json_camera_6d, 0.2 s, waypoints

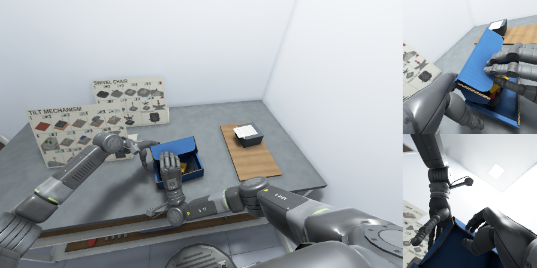R -155 100 632, -28 -67 68, 0 -71 -70, 22, tips 14 26 125, 20 63 126, 3 64 127, -14 58 122, -28 58 109. L -219 114 696, 21 76 61, -46 63 -63, 90, tips 15 6 124, 21 -99 125, 4 -99 126, -12 -100 122, -28 -99 105. Base. Head -14 45. Camera 1442, 0 -70 -71
{"right": {"position": [-0.155, 0.100, 0.632], "rotation": [-0.960, 0.200, -0.196, -0.005, -0.712, -0.702], "gripper": 0.022, "thumb": [0.014, 0.026, 0.125], "index": [0.020, 0.063, 0.126], "middle": [0.003, 0.064, 0.127], "ring": [-0.014, 0.058, 0.122], "little": [-0.028, 0.058, 0.109]}, "left": {"position": [-0.219, 0.114, 0.696], "rotation": [0.863, 0.149, -0.482, -0.458, 0.632, -0.625], "gripper": 0.090, "thumb": [0.015, 0.006, 0.124], "index": [0.021, -0.099, 0.125], "middle": [0.004, -0.099, 0.126], "ring": [-0.012, -0.100, 0.122], "little": [-0.028, -0.099, 0.105]}, "base": [0.000, 0.000, 0.000], "head": [-0.244, 0.784]}

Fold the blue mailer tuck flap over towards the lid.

{"right": {"position": [-0.152, 0.110, 0.636], "rotation": [-0.955, 0.211, -0.209, -0.015, -0.737, -0.676], "gripper": 0.039, "thumb": [0.015, 0.021, 0.125], "index": [0.021, 0.076, 0.123], "middle": [0.004, 0.076, 0.124], "ring": [-0.013, 0.074, 0.120], "little": [-0.028, 0.068, 0.110]}, "left": {"position": [-0.218, 0.116, 0.694], "rotation": [0.863, 0.148, -0.483, -0.458, 0.631, -0.626], "gripper": 0.089, "thumb": [0.015, 0.007, 0.124], "index": [0.022, -0.095, 0.126], "middle": [0.004, -0.100, 0.126], "ring": [-0.012, -0.100, 0.122], "little": [-0.028, -0.100, 0.105]}, "base": [0.000, 0.000, 0.000], "head": [-0.244, 0.784]}
